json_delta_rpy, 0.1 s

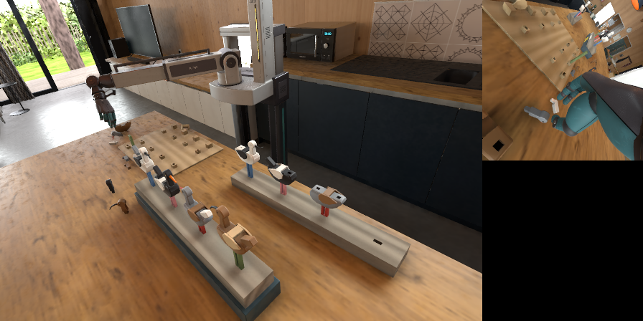R 697 -289 1009, 20 -1 -98, 9 100 1, 31, tips 15 25 122, 24 71 123, 7 70 123, -8 31 78, -18 32 70. Base. Camera 1151 1143 1541, -58 -60 -54, -66 74 -11

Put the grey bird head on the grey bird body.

{"arm": {"position": {"x": 0.9, "y": -2.8, "z": -1.1}, "grip": 0.34}}
